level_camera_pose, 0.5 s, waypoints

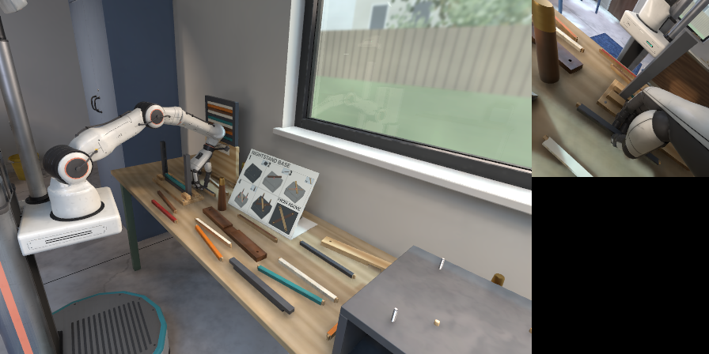R -307 664 1456, 9 99 9, -72 13 -68, 7, tips 22 53 176, 33 82 177, 9 81 177, -14 59 81, -31 59 73. Base. Camera 1461, 2 38 93, 100 -5 0
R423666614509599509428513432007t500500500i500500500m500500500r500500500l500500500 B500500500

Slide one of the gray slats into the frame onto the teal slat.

R421650617508599512449514415000t502527490i498488496m499489494r500503499l500500499
